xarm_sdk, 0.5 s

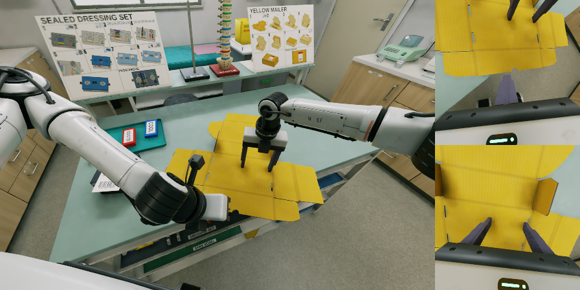R 535 -49 15, 1 0 -100, 3 -100 0, 90. L 324 43 38, 32 -31 -89, 2 -94 34, 0. Base. Camera 145 17 500, 69 15 -71, 21 -98 0
right.set_servo_cartesian([535.2, -48.7, 14.8, 180.0, -0.4, 1.4])
right.set_gripper_position(597)
left.set_servo_cartesian([324.2, 43.2, 37.5, 159.2, -17.3, 7.7])
left.set_gripper_position(0)
base.move(0.0, 0.0, 0.0)

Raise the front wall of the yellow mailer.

right.set_servo_cartesian([535.2, -48.7, -3.1, 180.2, -0.2, 1.5])
left.set_servo_cartesian([316.4, 28.6, 9.1, 159.2, -17.0, 7.7])
base.move(0.1, 0.0, 0.0)
